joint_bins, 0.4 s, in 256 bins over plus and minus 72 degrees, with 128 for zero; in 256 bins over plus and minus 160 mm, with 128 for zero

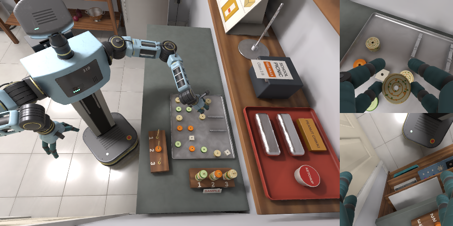R joints 143 70 -117 138 -61 93 133, 302 -219 273, -1 0 -100, -39 92 0, 112, tips 19 -66 131, 19 66 131, -19 66 131, -19 -66 131. L joints 69 62 -75 92 -140 93 10, 545 480 136, 21 61 -76, 95 -33 0, 28, tips 19 22 130, 19 -22 131, -19 -26 131, -19 26 131. Torso joints 737. Base. Camera 765 -105 1027, -31 38 -87, 68 73 8

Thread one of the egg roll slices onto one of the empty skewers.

128 128 128 128 128 128 128 255 128 128 128 128 128 128 128 128 128 128 128 128 131 128 128 157 131 136 127 64 128 128 128 128 128 128 128 128 128 128 128 128 128 128 128 128
